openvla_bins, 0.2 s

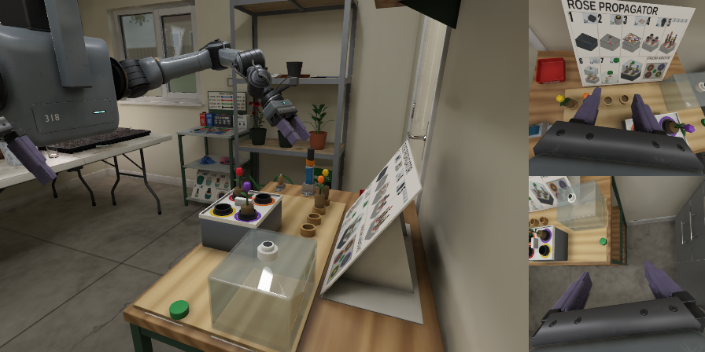R -350 22 408, 49 82 30, -22 45 -87, 94. L 101 -112 848, 56 80 -19, -61 25 -76, 55. Base. Camera 436, 0 -95 -32

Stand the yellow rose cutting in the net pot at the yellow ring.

128 128 128 128 128 128 255 153 132 157 127 128 127 148 128 128 128
